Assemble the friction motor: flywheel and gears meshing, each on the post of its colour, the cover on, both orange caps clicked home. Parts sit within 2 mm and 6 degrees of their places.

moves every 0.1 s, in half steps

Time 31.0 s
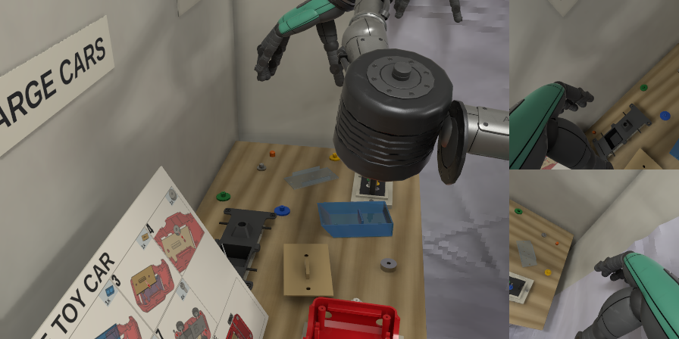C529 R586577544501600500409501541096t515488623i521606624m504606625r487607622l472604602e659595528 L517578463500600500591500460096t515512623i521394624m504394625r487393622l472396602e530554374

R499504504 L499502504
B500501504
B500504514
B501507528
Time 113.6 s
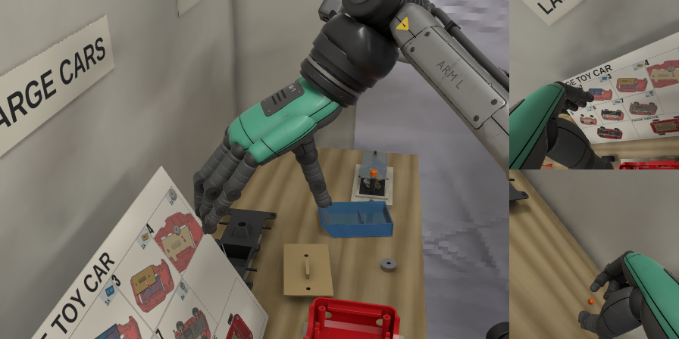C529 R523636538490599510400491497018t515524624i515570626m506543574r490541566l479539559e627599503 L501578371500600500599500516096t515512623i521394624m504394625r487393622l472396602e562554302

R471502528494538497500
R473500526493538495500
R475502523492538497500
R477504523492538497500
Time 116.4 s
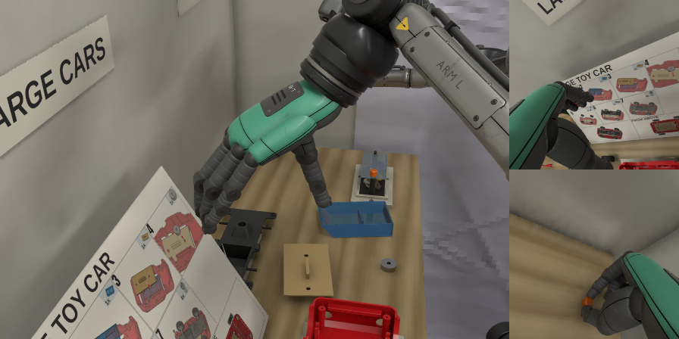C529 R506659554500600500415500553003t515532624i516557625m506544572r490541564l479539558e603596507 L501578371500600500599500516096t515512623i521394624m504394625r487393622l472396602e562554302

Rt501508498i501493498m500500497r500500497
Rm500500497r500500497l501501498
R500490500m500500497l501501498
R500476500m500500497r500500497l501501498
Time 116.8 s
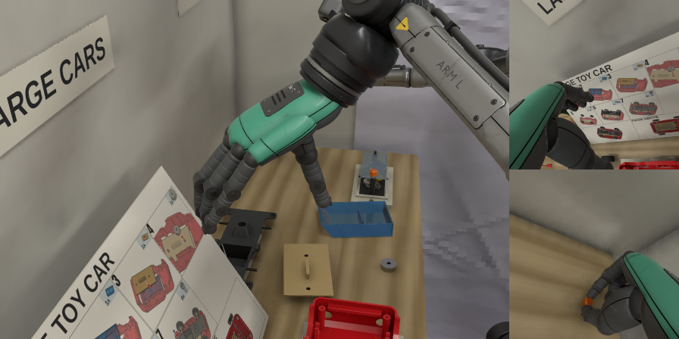C529 R506658554500600500415500553003t515532624i516557625m507544569r490541561l479540555e603596507 L501578371500600500599500516096t515512623i521394624m504394625r487393622l472396602e562554302

R502452498m500500497l500500498
R507432495
R530424484m500500497r500501498l500501498
R559428472500498500500
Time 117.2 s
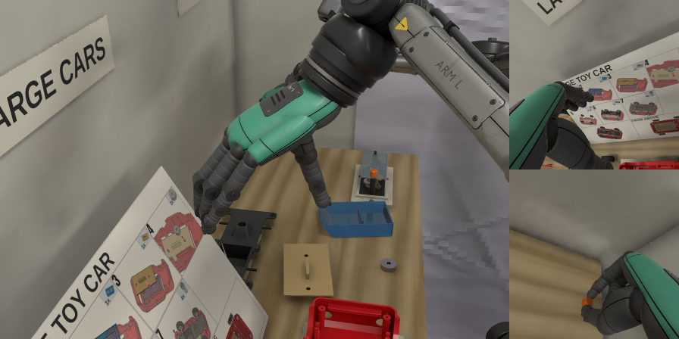C529 R510645552499600500415499553003t515532624i516557625m507544566r490541558l479541553e608593509 L501578371500600500599500516096t515512623i521394624m504394625r487393622l472396602e562554302

R586450461500492498500
R601470456500488498500
R609488453500488498500
R609496453500488500500
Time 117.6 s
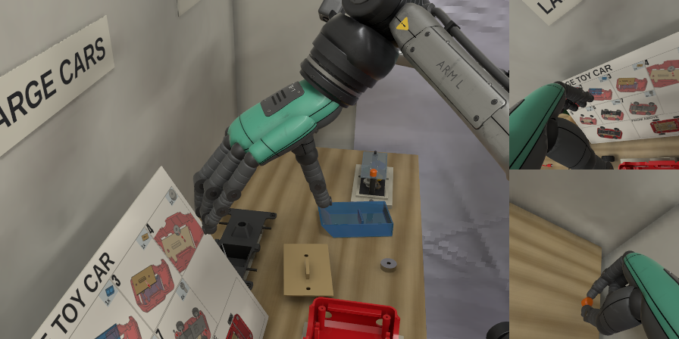C529 R530639544500600501412499547003t515532624i516557625m507544565r490541558l479541552e627599503 L501578371500600500599500516096t515512623i521394624m504394625r487393622l472396602e562554302

R609502451498488498500e602516448
R608504449498490498500e598508445
R605502452498490498500e593502439
R597502455498490498500e582504435
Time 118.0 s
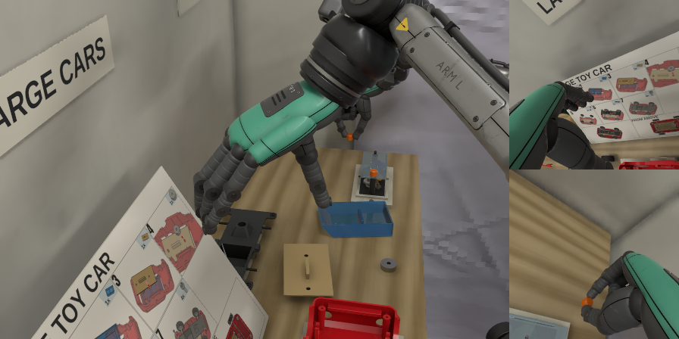C529 R551639534500600501409499541003t515532624i516557625m507544565r490541558l479541552e648601492 L501578371500600500599500516096t515512623i521394624m504394625r487393622l472396602e562554302

R580502463498492498500e558516434
R563508470498494498500e539522440
R538512481498496500500e523516459
R519514489
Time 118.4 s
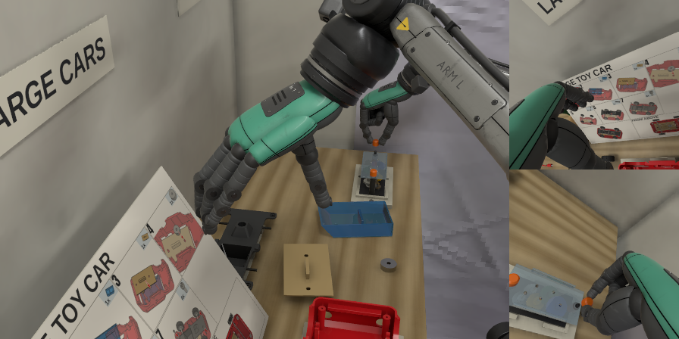C529 R562640529500600500407499537003t515532624i516557625m507544565r490541558l479541552e657604480 L501578371500600500599500516096t515512623i521394624m504394625r487393622l472396602e562554302

R506510497
hold
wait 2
R500500498
R498504498500500502500
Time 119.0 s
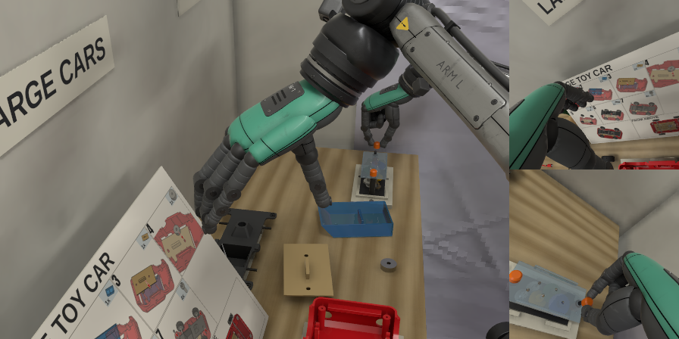C529 R562641528500600500407500537003t515532624i516557625m507544565r490541558l479541552e657605479 L501578371500600500599500516096t515512623i521394624m504394625r487393622l472396602e562554302

R497508496501500504500
R497510496501500504500
R498508498
R500506500
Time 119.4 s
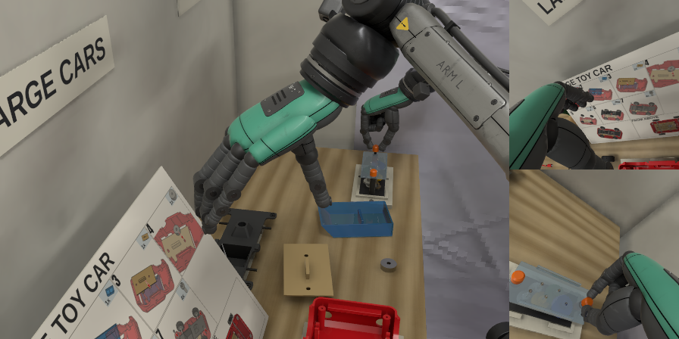C529 R562643528498600500407498537003t515532624i516557625m507544565r490541558l479541552e657606478 L501578371500600500599500516096t515512623i521394624m504394625r487393622l472396602e562554302

R500506500
R500506500
R500506500
R500506500
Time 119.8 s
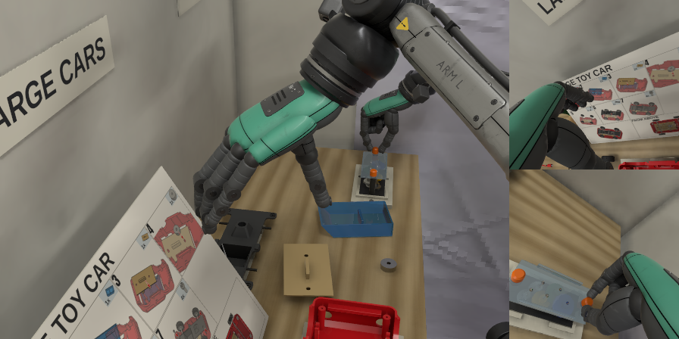C529 R562644528498600500407498537003t515532624i516557625m507544565r490541558l479541552e657606478 L501578371500600500599500516096t515512623i521394624m504394625r487393622l472396602e562554302

hold
hold
R500500500
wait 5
Rt501504499i501496499
Rt500501500i500499500
Rt500499500i500501500
R500500500t500498500i500502500
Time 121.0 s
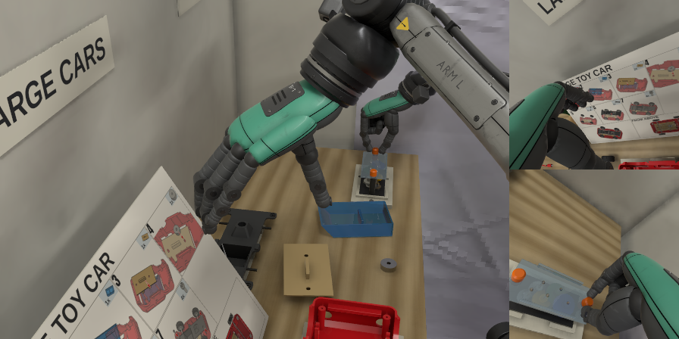C529 R562645528498600500407498537005t515531624i516558626m507544565r490541558l479541552e657606478 L501578371500600500599500516096t515512623i521394624m504394625r487393622l472396602e562554302

Rt500498500i500502500
Rt500497500i499503500
Rt500496500i499507500m500500502r500500502l500499502
Rt500498500m500500504r500499504l500499504
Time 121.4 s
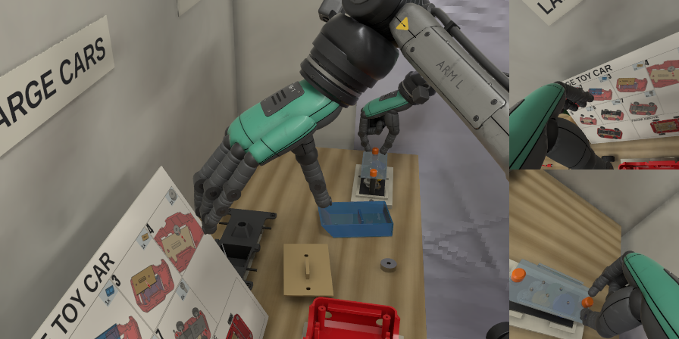C529 R562645528498600500407498537011t515527624i515563625m507544566r490541559l479541553e657606478 L501578371500600500599500516096t515512623i521394624m504394625r487393622l472396602e562554302

Rl500499503
hold
R500498500m500500502r500500502l500500502
R500496500r500500502
R500492500m500500502r500500502
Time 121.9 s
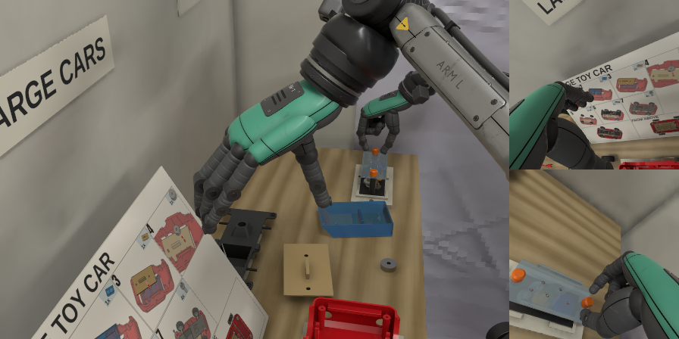C529 R562644528498600500407498537012t515527624i515566626m507544569r490540563l478540557e657606478 L501578371500600500599500516096t515512623i521394624m504394625r487393622l472396602e562554302

R502484500m499500502r500500502l500500502
R502476500500500502500m499500502r500500502
R504466499501500506500m500500502r500500502
R506468501502500512500m500500502
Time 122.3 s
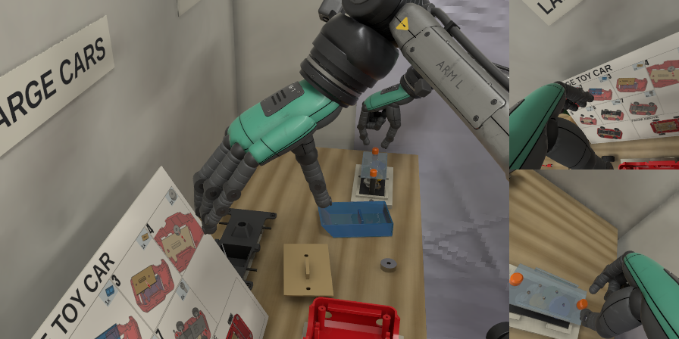C529 R562640528496600500407496537012t515527624i515566626m506543572r490540565l478540559e658605478 L501578371500600500599500516096t515512623i521394624m504394625r487393622l472396602e562554302

R510480501503500522500m500500502l501499501
R512492500504500530500m500500502
R514496500504500530500
R510498501503500526500
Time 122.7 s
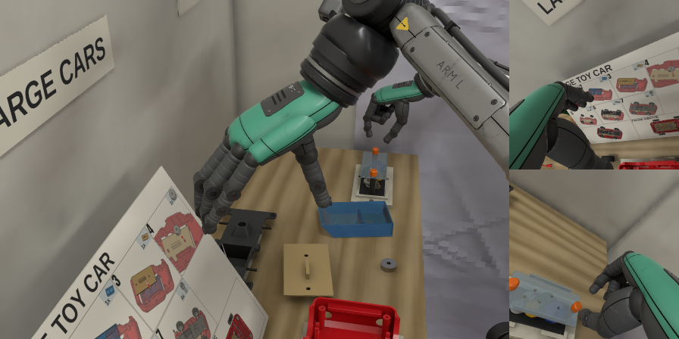C529 R564637528478598503409479537012t515527624i515566626m506543574r490540566l479539560e661608468 L501578371500600500599500516096t515512623i521394624m504394625r487393622l472396602e562554302

R508500501501500522500
R506500501500500516500
R504500501501500510500
R502500500501500506500
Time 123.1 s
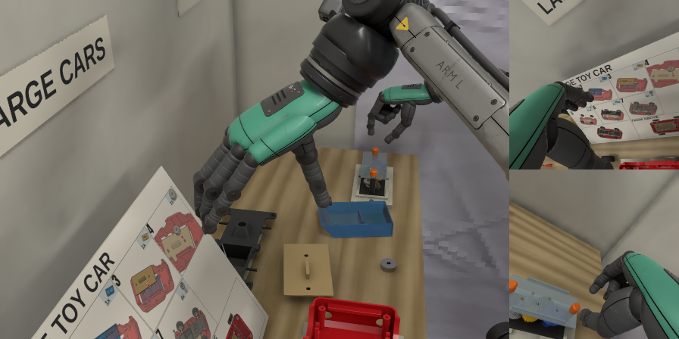C529 R564637528467594504413468536012t515527624i515566626m506543574r490540566l479539560e662611462 L501578371500600500599500516096t515512623i521394624m504394625r487393622l472396602e562554302

R502500500
hold
hold
hold
Rt505502500i500503500m500500501
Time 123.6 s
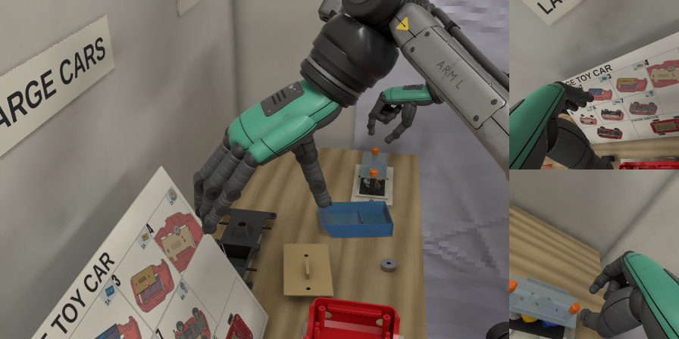C529 R564637528466594504413467536012t515527624i515566626m506543574r490540566l479539560e662611462 L501578371500600500599500516096t515512623i521394624m504394625r487393622l472396602e562554302

Rt528515497i499522500m499501514r500499505l500500501
Rt547533485i502552491m497529546r498509535l499500514
Rt546550469i505563479m495582544r493551554l492521540
Rt520557457i509549476m497601514r493595531l483564537
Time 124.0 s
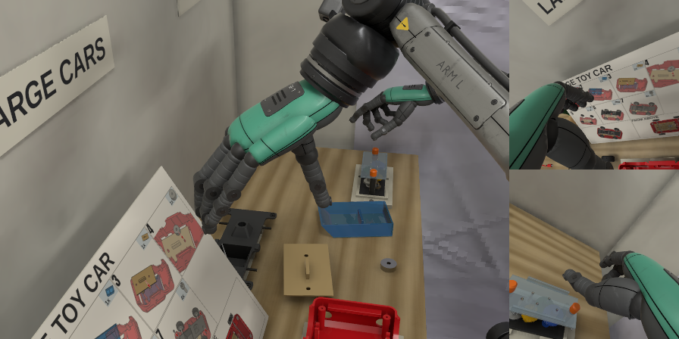C529 R564637528466594504413467536028t568566604i518624613m502595627r486566616l477547590e662611462 L501578371500600500599500516096t515512623i521394624m504394625r487393622l472396602e562554302

Rt495546463i509527481m501576486r495589501l480578512
Rt488527478i507512489m503532482r499551482l486561486
Rt494509494i502501499m502507494r500513491l496525485
Rt498493506i495478518m500479513r500495503
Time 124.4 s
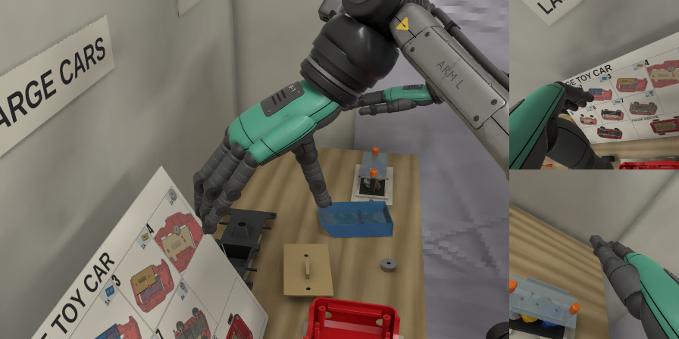C529 R564637528466594504413467536027t560601576i525640601m504647608r483637605l459620588e662611462 L501578371500600500599500516096t515512623i521394624m504394625r487393622l472396602e562554302

Rt493478513i491445529m499431515r502457516l502483510
Rt481464511i492419522m501404482r505415497l511441512
Rt470456500i497430507m502424454r506416461l517422482
Rt471463493m503466455r505449451l515441463
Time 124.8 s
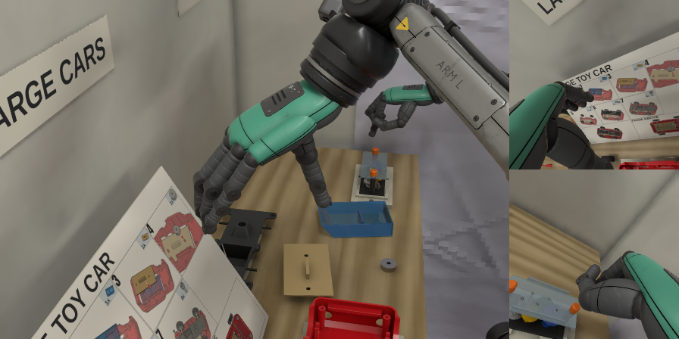C529 R564637528466594504413467536000t536561586i516556627m505546588r489545590l471547589e662611462 L501578371500600500599500516096t515512623i521394624m504394625r487393622l472396602e562554302

Rm501493478l510477465
Rt492491497m500499493l504498482
Rt498499498i500497499r500500494
R500506498t499498499i500498499r500500495l500501496
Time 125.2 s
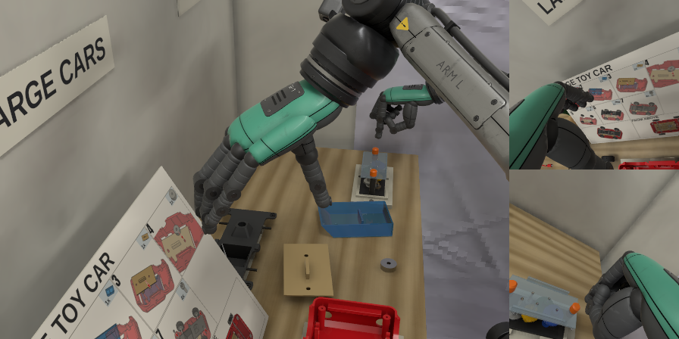C529 R564637528466594504413467536000t523546582i517549625m506544575r490540569l478539561e662611462 L501578371500600500599500516096t515512623i521394624m504394625r487393622l472396602e562554302

R497518494l500500498
R497524494t498499499
R497522496i500499500
R500516498t499500499i500498500
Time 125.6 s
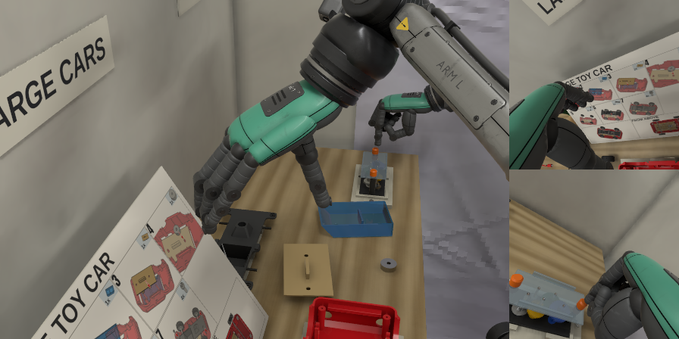C529 R564641527466594504413467536000t521544581i517548625m506544575r490540566l478539559e661612460 L501578371500600500599500516096t515512623i521394624m504394625r487393622l472396602e562554302

R500512500i500499500
R500512500
R500512500i500501500
R502512498
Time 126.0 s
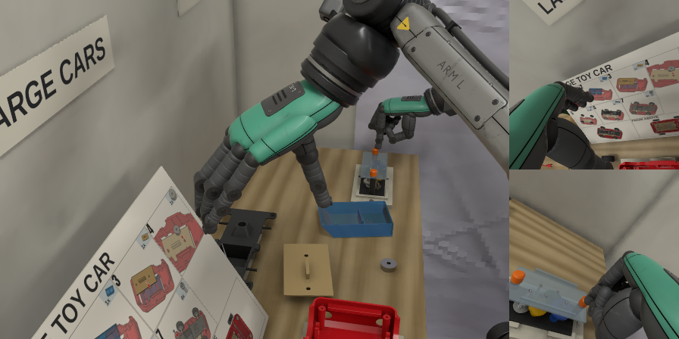C529 R564643527465594504413466536000t521544580i517547624m506544575r490540566l478539559e661612460 L501578371500600500599500516096t515512623i521394624m504394625r487393622l472396602e562554302

hold
R500510500
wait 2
R500512500
R500516500
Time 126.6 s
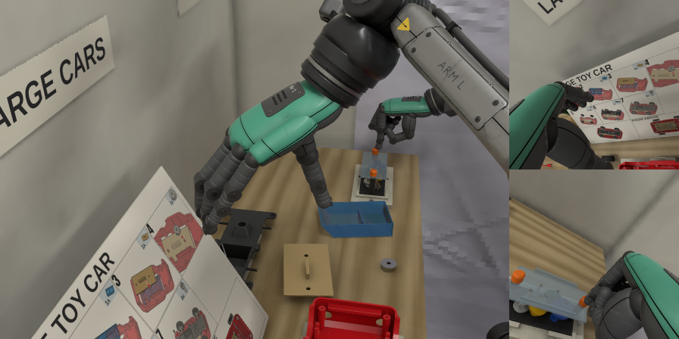C529 R564643527465594504413466536000t521544580i517546624m506544575r490540566l478539559e661613459 L501578371500600500599500516096t515512623i521394624m504394625r487393622l472396602e562554302

R500520500
R500524500
R500528500
R500532500
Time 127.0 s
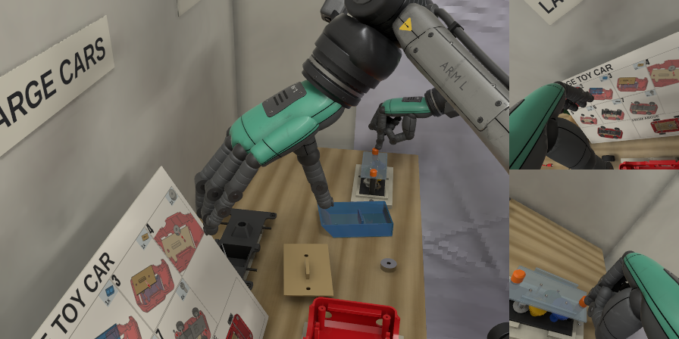C529 R564643527464593505414465536000t521544580i517547624m506544575r490540566l478539559e661613459 L502578371500600500599500516096t515512623i521394624m504394625r487393622l472396602e562554302

R500532500i500502501
hold
Ri499502501
R498532500i499502500
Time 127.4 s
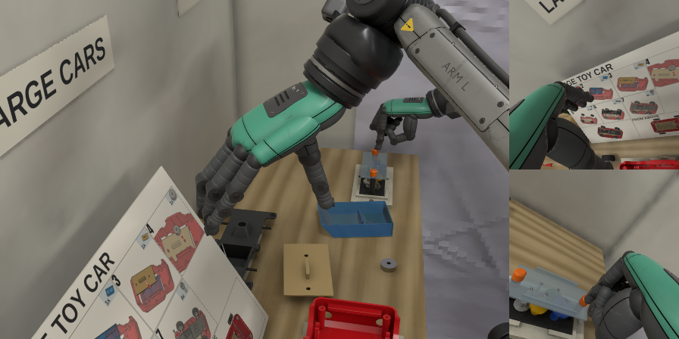C529 R565643527464593505414464536000t521544580i517549625m506544575r490540566l478539559e661613459 L502578371500600500599500516096t515512623i521394624m504394625r487393622l472396602e562554302

hold
R496520501i499503501
R498500500
R498486500
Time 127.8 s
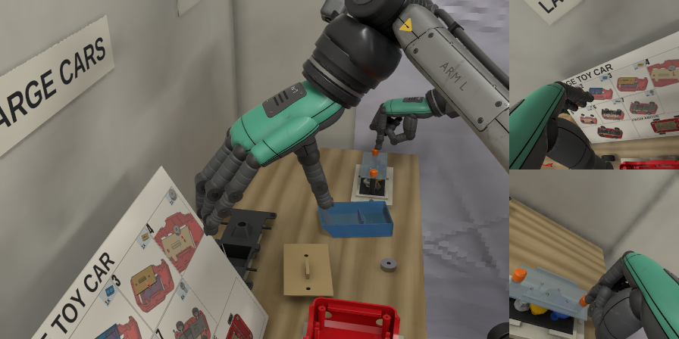C529 R565643527465594504413466536000t521544580i517549625m506544575r490540566l478539559e661613459 L502578371500600500599500516096t515512623i521394624m504394625r487393622l472396602e562554302

R496476501i500501500
R496472488500496500500i500498499
R494474469500488500500i500497499
R489482447500480500500i500497499
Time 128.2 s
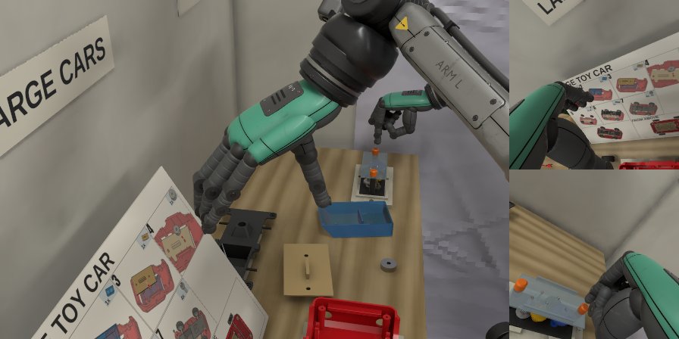C529 R563638525465594503412467533000t521544580i517549625m506544575r490540566l478539559e662611460 L501578371500600500599500516096t515512623i521394624m504394625r487393622l472396602e562554302

R482492426500472500500i500499500
R479500420500470500500
R483500430500474500500
R487500447500480500500
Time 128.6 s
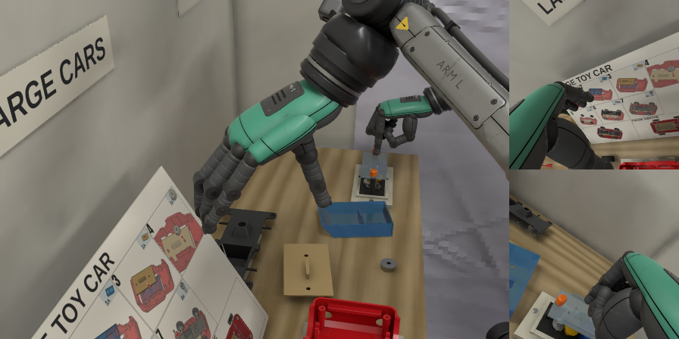C529 R560637510466594497407467516000t521544580i517548625m506544575r490540566l478539559e664610458 L501578371500600500599500516096t515512623i521394624m504394625r487393622l472396602e562554302

R492500467500488500500
R496500482500492500500
hold
R500500498
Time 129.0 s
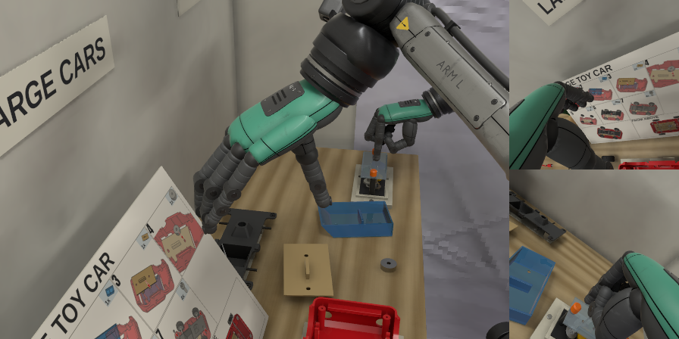C529 R559637505466594495406466510000t521544580i517548625m506544575r490540566l478539559e664610458 L501578371500600500599500516096t515512623i521394624m504394625r487393622l472396602e562554302

hold
hold
R502510498
R501520494
R499522494
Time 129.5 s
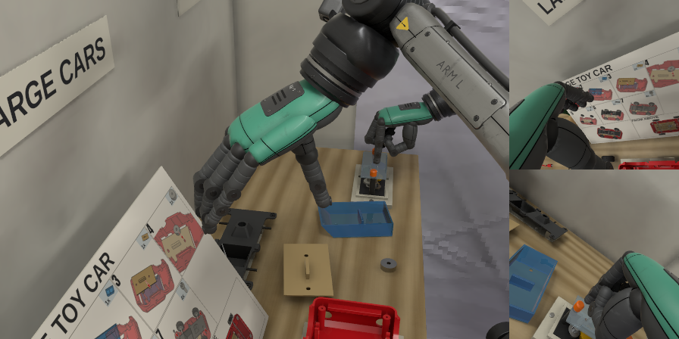C529 R559639504466594495406467510000t521544580i517548625m506544575r490540566l478539559e664610457 L501578371500600500599500516096t515512623i521394624m504394625r487393622l472396602e562554302

R500516498
R500512500
R500512500
R500512500
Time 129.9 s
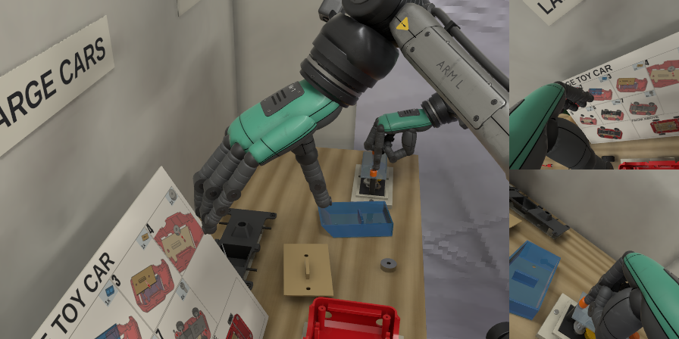C529 R559643504466594495406466510000t521544580i517548625m506544575r490540566l478539559e664611456 L501578371500600500599500516096t515512623i521394624m504394625r487393622l472396602e562554302

R500512500
hold
hold
hold
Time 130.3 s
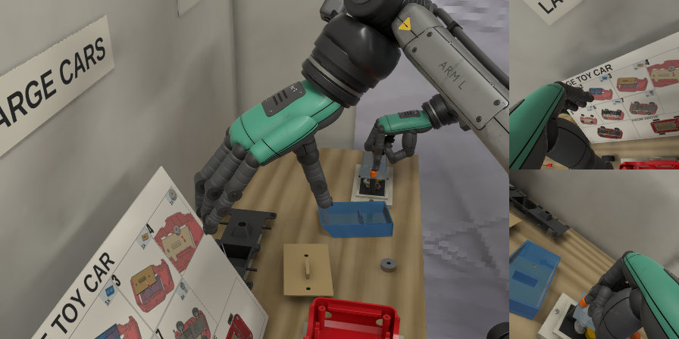C529 R559643504465594495407466510000t521544580i517549625m506544575r490540566l478539559e663611455 L501578371500600500599500516096t515512623i521394624m504394625r487393622l472396602e562554302

Ri500499500
R500514500e503496504
R500518500e507490507
R502522500i500498499e507488509
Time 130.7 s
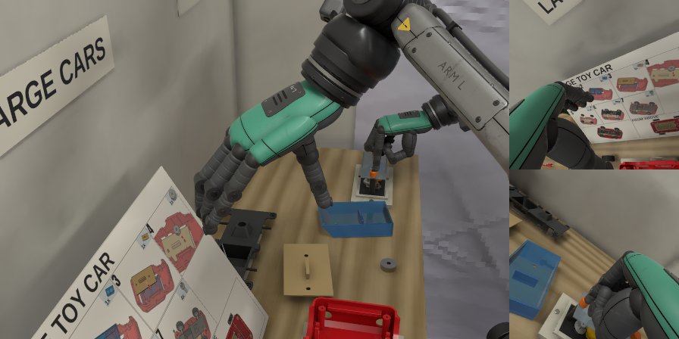C529 R559643504465593495407465510000t521544580i517548625m506544575r490540566l478539559e664610456 L501578371500600500599500516096t515512623i521394624m504394625r487393622l472396602e562554302

R502524500e507488509
R500528502e503494508
R500532502497500496500
hold
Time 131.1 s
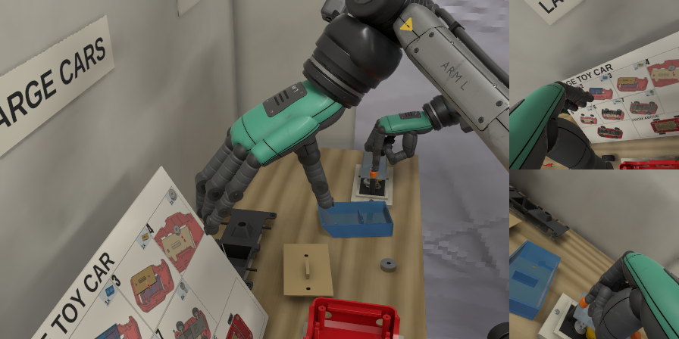C529 R559643504464593495407464510000t521544580i517549625m506544575r490540566l478539559e665608457 L502578371500600500599500516096t515512623i521394624m504394625r487393622l472396602e562554302

Ri501495498
hold
Ri501494498
R500530502
R500512500i501494498
R500494500i501495498
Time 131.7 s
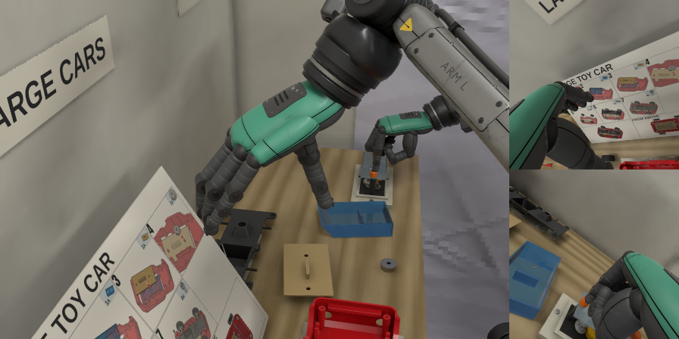C529 R559643504464593495407465510000t521544580i517550625m506544575r490540566l478539559e666608457 L502578371500600500599500516096t515512623i521394624m504394625r487393622l472396602e562554302

R498482500499500492500i501495498
R496472501501500490500
R494454499504502483500i500502501
R486438500505500477500i499503501
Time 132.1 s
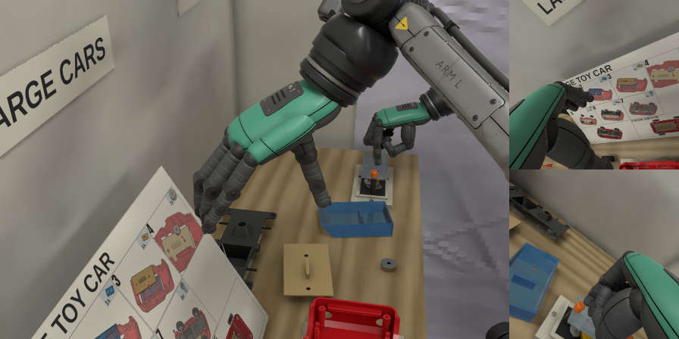C529 R559638504471596495405472510000t521544580i518545623m506544575r490540566l478539559e666605462 L501578371500600500599500516096t515512623i521394624m504394625r487393622l472396602e562554302

R468430504504500471500e470480595
R453432508504500469500e438496609
R447438509504502471500i500499500e425496607
R453450508505502477500i500498500
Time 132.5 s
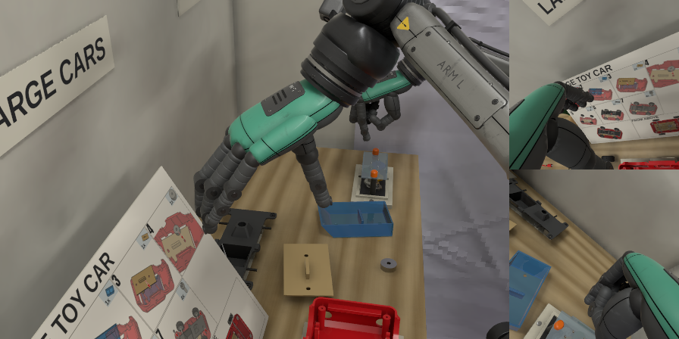C529 R551624505491600498401492510000t521544580i517548624m506544575r490540566l478539559e656602483 L501578372500600500599500516096t515512623i521394624m504394625r487393622l472396602e562554302

R467464506504502483500i500499500
R480478503i500501500
R492490501501500496500
hold
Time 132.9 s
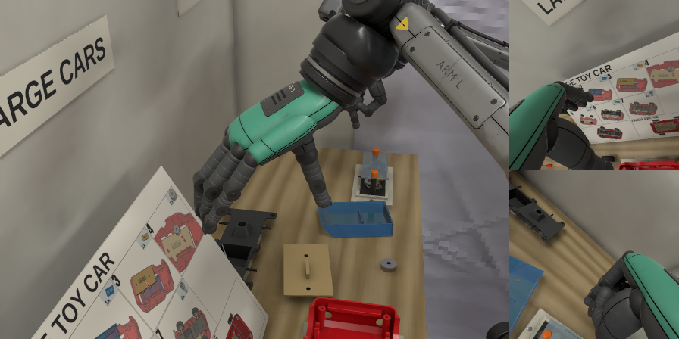C529 R547619506499600500401499511000t521544580i518546624m506544575r490540566l478539559e649599492 L501578371500600500599500516096t515512623i521394624m504394625r487393622l472396602e562554302

R500500500
Ri500502501
hold
Rt500501508i498510503
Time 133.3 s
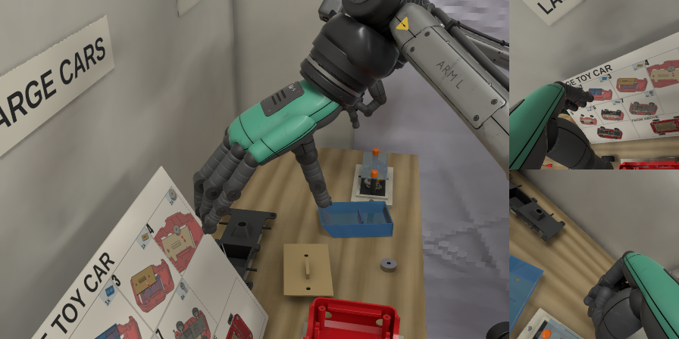C529 R547619506500600501401500511000t521544580i518546624m506544575r490540566l478539559e649599493 L501578371500600500599500516096t515512623i521394624m504394625r487393622l472396602e562554302

Rt498493528i497528505
Rt496469542i498541503
Rt495447533i499546497l501500500
Rt496452515i500533495
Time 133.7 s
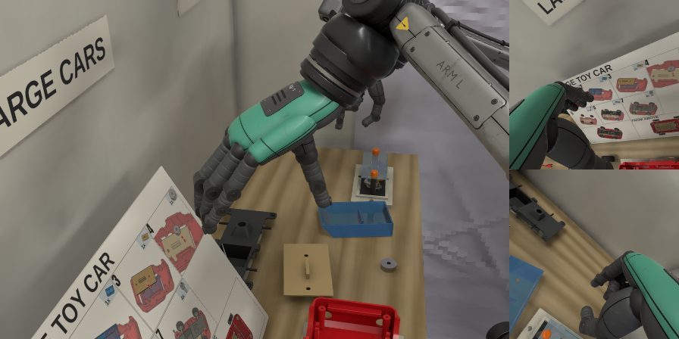C529 R547619506500600501401500511033t517517622i515586628m506544575r490540566l478539559e649599493 L501578371500600500599500516096t515512623i521394624m504394625r487393622l472396602e562554302

Rt498473501i500520495
Rt499490498
Rt500496499
Ri500503499
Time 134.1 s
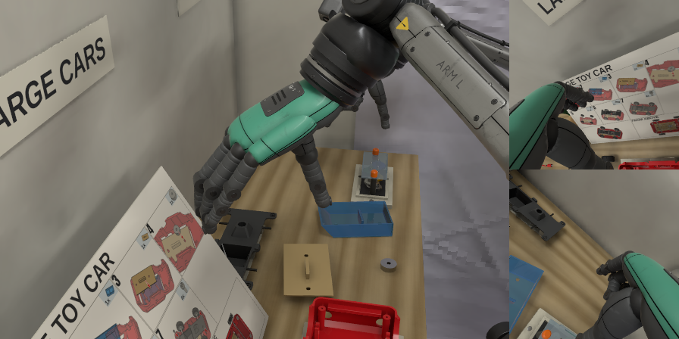C529 R547619506500600501401500511069t515489623i515603625m506544575r490540566l479539559e649599493 L501578371500600500599500516096t515512623i521394624m504394625r487393622l472396602e562554302

hold
hold
hold
hold
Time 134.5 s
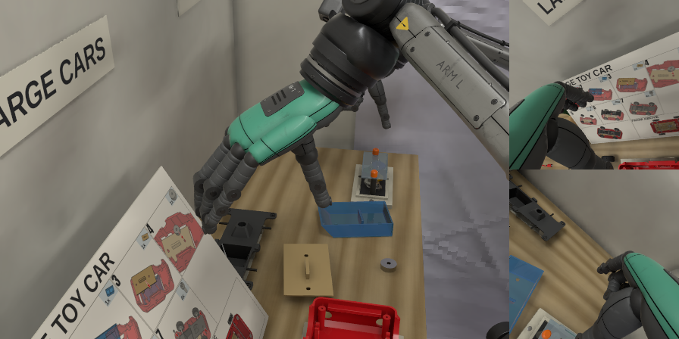C529 R547619506500600501401500511072t515488623i515605624m506544575r490540566l479539559e649599493 L501578371500600500599500516096t515512623i521394624m504394625r487393622l472396602e562554302

hold
hold
hold
hold
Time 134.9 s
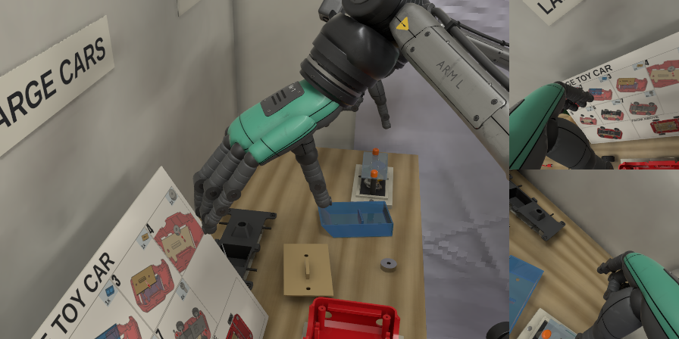C529 R547619506500600501401500511072t515488623i515605624m506544575r490540566l479539559e649599493 L501578371500600500599500516096t515512623i521394624m504394625r487393622l472396602e562554302

hold
hold
hold
hold
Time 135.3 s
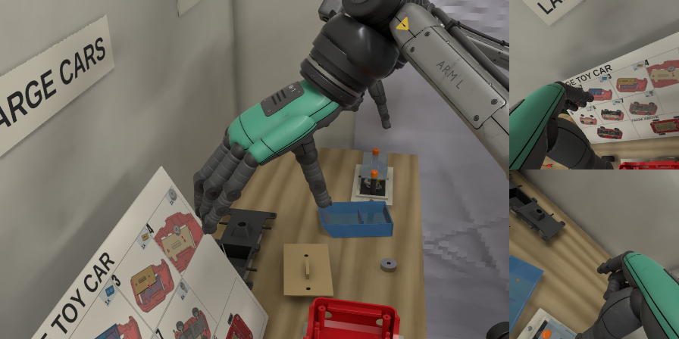C529 R547619506500600501401500511072t515488623i515605624m506544575r490540566l479539559e649599493 L501578371500600500599500516096t515512623i521394624m504394625r487393622l472396602e562554302

done
